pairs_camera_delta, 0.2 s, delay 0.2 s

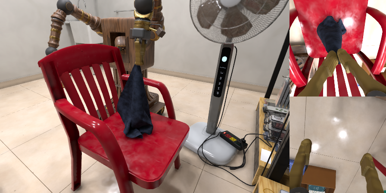R -577 -83 1066, 0 91 42, 83 23 -50, 100. L -21 -140 634, -9 95 30, -32 26 -91, 1. Camera 826, 0 -91 -42

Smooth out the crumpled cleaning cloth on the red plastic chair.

R: position x=+0 y=+0 z=+0 rotation rx=-0.1 ry=+0.0 rz=+0.1 | L: position x=+80 y=-52 z=-30 rotation rx=-1.4 ry=-13.1 rz=-1.8 grip=-1
